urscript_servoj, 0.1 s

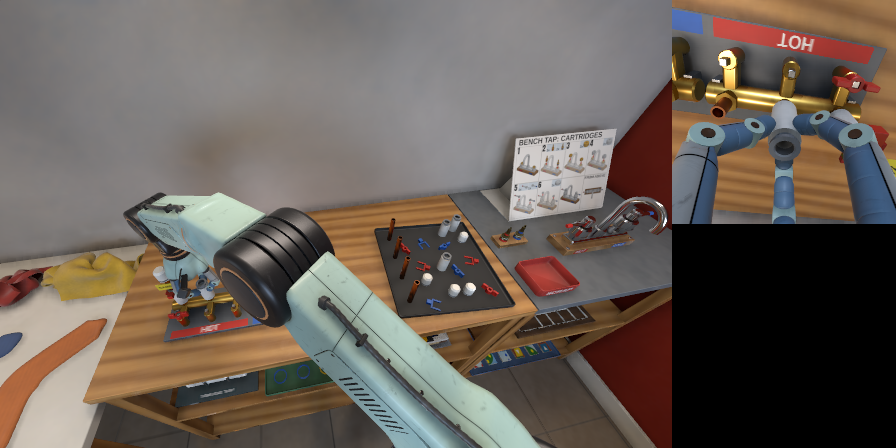R joints -45 54 56 -5 65 -23, 471 468 967, 2 1 -100, 35 94 1, 20, tips 0 -17 145, 15 9 145, -17 10 146. Torso joints 305. Base. Head -11 45. Camera 50 196 1560, 69 -13 -71, -18 -98 0
servoj([-0.7800, 0.9376, 0.9731, -0.0864, 1.1430, -0.4050])
rq_move(220)
set_thumb([0.000, -0.017, 0.145])
set_index([0.015, 0.009, 0.145])
set_middle([-0.017, 0.010, 0.146])
set_torso([0.305])
set_base([0.000, 0.000, 0.0000])
set_head([-0.1842, 0.7868])

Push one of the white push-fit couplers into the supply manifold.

servoj([-0.7793, 0.9332, 0.9731, -0.0858, 1.1447, -0.4094])
rq_move(255)
set_thumb([0.000, -0.008, 0.141])
set_index([0.003, 0.002, 0.139])
set_middle([-0.004, 0.003, 0.140])
